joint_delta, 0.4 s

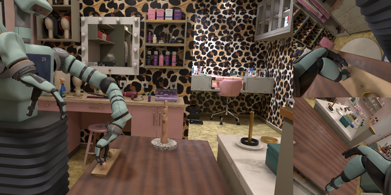R joints 13 147 -33 143 62 -13 84, 324 -367 291, 0 0 -100, 100 0 0, 81, tips 13 -10 103, 18 89 104, 3 90 105. L joints 66 20 -83 71 125 -57 -55, 387 -70 32, -3 -6 -100, 44 89 -7, 13, tips 13 -24 105, 20 -50 106, 5 -49 106. Torso joints 312. Base. Camera 669 -958 443, -11 98 -15, 99 12 3

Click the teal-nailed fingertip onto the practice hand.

R501500501501501499501500 L534579508600484530588487t501485495i499506498m500507497 B500500500
